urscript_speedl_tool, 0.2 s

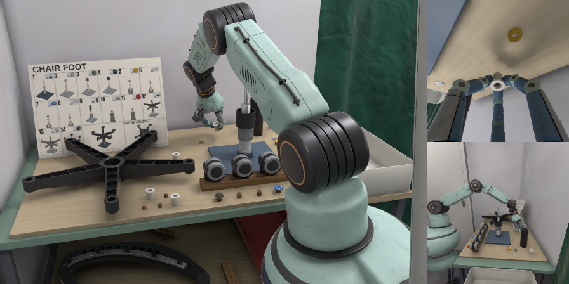R 6 515 1335, 22 90 38, -51 -23 83, 12, tips 0 -17 146, 13 8 146, -8 6 144. Base. Camera 581, -1 40 92, 100 2 0

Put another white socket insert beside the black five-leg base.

speedl(in_tool([0.171, -0.105, -0.102, 0.12, -0.04, 0.14]), a=5)
rq_move(255)
set_thumb([0.000, 0.000, 0.000])
set_index([0.000, 0.000, 0.000])
set_middle([0.000, 0.000, 0.000])
set_base([0.000, 0.000, 0.00])
